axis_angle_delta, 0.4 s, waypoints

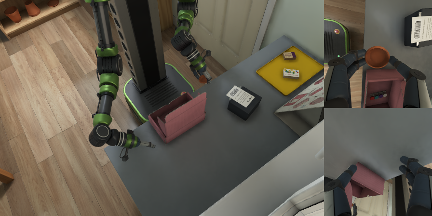R 549 -391 786, -2 35 -93, -70 -67 -24, 98, tips 0 -58 146, 12 57 147, -12 57 147. L 456 47 839, 22 21 -95, 97 2 23, 49, tips 0 32 145, 12 -34 147, -12 -33 146. Base. Camera 1023 -474 1845, -47 22 -86, 55 83 -9

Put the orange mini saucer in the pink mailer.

right position: 0.0 0.0 0.0; gripper: 9.9; thumb: 0.0 0.0 0.0; index: 0.0 0.0 0.0; middle: 0.0 0.0 0.1
left position: 2.0 -13.0 -0.3; rotation: -0.57 0.63 -0.52 12.0; gripper: 3.4; thumb: 0.0 -0.8 -0.2; index: 0.0 0.8 -0.1; middle: 0.0 0.8 -0.2
base: 0.0 0.0 0.0
